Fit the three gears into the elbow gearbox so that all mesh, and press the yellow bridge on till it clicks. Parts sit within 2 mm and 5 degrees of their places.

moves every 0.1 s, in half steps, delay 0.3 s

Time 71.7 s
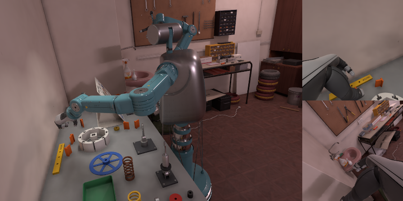C522 R489516657411536528541538583096t515488623i521606624m504606625e581519644 L390613447486583554597500525026t515482625i515425625m506457574e491567408

L478568447499492501500
L484548463499494501500
L491530476e486510508
L496514490
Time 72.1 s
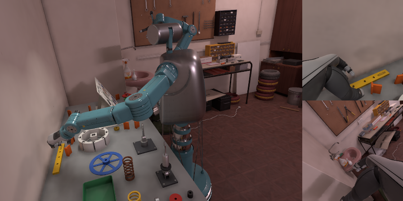C522 R489516657411536528541538583096t515488623i521606624m504606625e581519644 L384630433484583553595500530026t515482625i515425625m506457574e487574410

hold
hold
L488512508t500502500i500498500
L476528515
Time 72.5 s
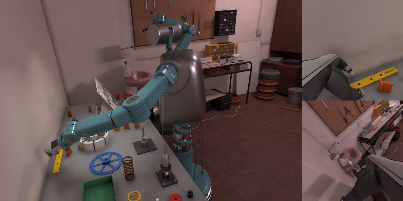C522 R489516657411536528541538583096t515488623i521606624m504606625e581519644 L383635428482584552595500532026t515482625i515425625m506457574e484577412

L461550529t500501500
L456566538
L463570543500502500500
L476560536
